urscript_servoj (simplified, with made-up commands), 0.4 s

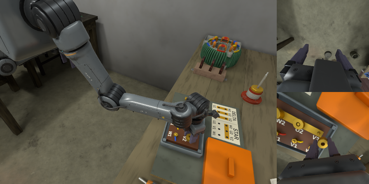R joints 13 15 73 83 -55 -98 -167, 281 -681 1026, 5 -10 -99, -54 -84 6, 32. L joints -23 -1 3 126 1 -102 -4, 293 260 1014, 0 0 -100, 0 -100 0, 94. Torso joints 658. Base. Camera -219 -743 1665, 61 44 -66, 62 -78 4
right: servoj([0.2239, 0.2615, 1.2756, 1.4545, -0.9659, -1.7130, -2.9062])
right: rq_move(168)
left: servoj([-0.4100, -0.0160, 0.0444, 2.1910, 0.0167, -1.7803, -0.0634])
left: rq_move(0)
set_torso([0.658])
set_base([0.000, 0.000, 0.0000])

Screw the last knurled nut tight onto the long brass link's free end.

right: servoj([0.3215, 0.3649, 1.2362, 1.2522, -1.0141, -1.7962, -2.8326])
right: rq_move(183)
left: servoj([-0.4098, -0.0153, 0.0443, 2.1920, 0.0166, -1.7821, -0.0630])
set_base([0.000, 0.000, 0.0002])
